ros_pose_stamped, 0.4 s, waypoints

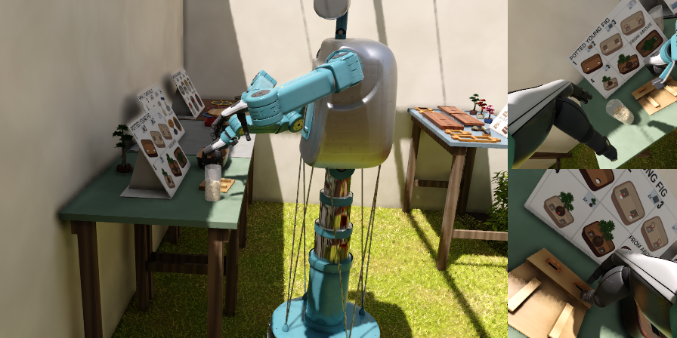R 491 -111 44, 0 0 -100, 99 -14 0, 8, tips 16 30 124, 15 63 126, 6 44 74. L 395 109 243, 0 0 -100, -100 0 0, 96, tips 15 12 123, 21 -106 124, 4 -106 125. Base. Camera 243 1847 678, 4 -95 -30, -100 -5 4
right_pose: {position: {x: 0.4915, y: -0.1106, z: 0.0444}, orientation: {x: 0.754, y: 0.657, z: 0.003, w: 0.000}}
right_gripper: {position: 0.0082}
right_thumb: {thumb_x: 0.0155, thumb_y: 0.0303, thumb_z: 0.1241}
right_index: {index_x: 0.0151, index_y: 0.0633, index_z: 0.1256}
right_middle: {middle_x: 0.0064, middle_y: 0.0436, middle_z: 0.0737}
left_pose: {position: {x: 0.3949, y: 0.1089, z: 0.2434}, orientation: {x: 0.707, y: -0.707, z: 0.000, w: 0.000}}
left_gripper: {position: 0.0960}
left_thumb: {thumb_x: 0.0152, thumb_y: 0.0120, thumb_z: 0.1231}
left_index: {index_x: 0.0212, index_y: -0.1057, index_z: 0.1242}
left_middle: {middle_x: 0.0041, middle_y: -0.1062, middle_z: 0.1253}
base: {forward: 0.0000, left: 0.0000, turn_left: 0.000}

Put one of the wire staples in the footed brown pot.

right_pose: {position: {x: 0.4915, y: -0.1107, z: 0.0445}, orientation: {x: 0.754, y: 0.657, z: 0.003, w: 0.000}}
right_gripper: {position: 0.0000}
right_thumb: {thumb_x: 0.0146, thumb_y: 0.0365, thumb_z: 0.1242}
right_index: {index_x: 0.0159, index_y: 0.0539, index_z: 0.1257}
right_middle: {middle_x: 0.0063, middle_y: 0.0438, middle_z: 0.0741}
